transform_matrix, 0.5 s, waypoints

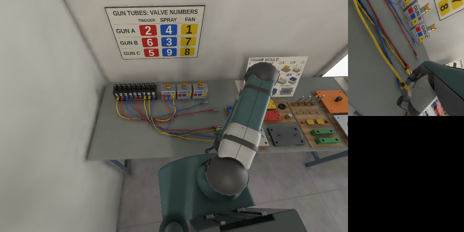R 304 -189 48, -11 -36 -93, 99 -15 -5, 3, tips 18 34 106, 18 57 108, 6 45 63. Base. Head -10 59. Camera 7 161 948, 51 -9 -86, -17 -98 0
matrix: 0.121 0.987 -0.105 0.304 0.922 -0.151 -0.356 -0.189 -0.367 -0.054 -0.929 0.048; gripper: 0.003; thumb: 0.018 0.034 0.106; index: 0.018 0.057 0.108; middle: 0.006 0.045 0.063
base: 0.000 0.000 0.000
head: -0.174 1.030

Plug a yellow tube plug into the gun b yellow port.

matrix: -0.320 0.942 -0.103 0.390 0.853 0.239 -0.463 -0.173 -0.412 -0.236 -0.880 0.077; gripper: 0.000; thumb: 0.018 0.041 0.103; index: 0.020 0.050 0.104
